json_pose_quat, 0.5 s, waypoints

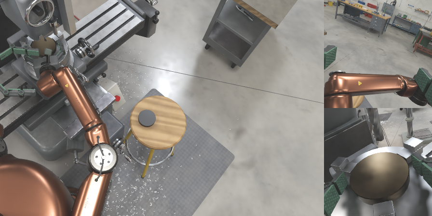R 408 583 1108, 29 89 -37, 95 -31 0, 118. L 304 311 1381, 85 -51 -14, -51 -86 6, 138. Camera 235 -219 2225, 35 23 -91, 79 -59 16
{"right": {"position": [0.408, 0.583, 1.108], "rotation": [0.331, -0.668, -0.487, -0.456], "gripper": 0.118}, "left": {"position": [0.304, 0.311, 1.381], "rotation": [0.196, 0.734, -0.179, 0.626], "gripper": 0.138}}

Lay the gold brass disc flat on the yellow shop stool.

{"right": {"position": [0.408, 0.584, 1.108], "rotation": [0.333, -0.668, -0.487, -0.455], "gripper": 0.073}, "left": {"rotation": [0.195, 0.734, -0.178, 0.626]}}
